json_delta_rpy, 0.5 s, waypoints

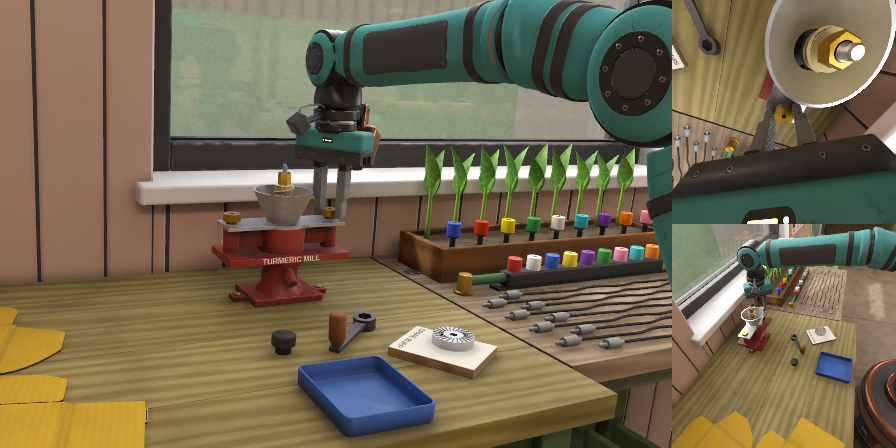R 864 170 134, 0 0 -100, 72 69 0, 25. Camera -184 552 372, 91 -34 -23, -34 -94 7

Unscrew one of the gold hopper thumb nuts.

{"arm": {"position": {"x": -0.1, "y": 0.0, "z": 2.5}, "rotation": {"roll": 0.1, "pitch": 0.1, "yaw": 75.0}, "grip": 0.00}}
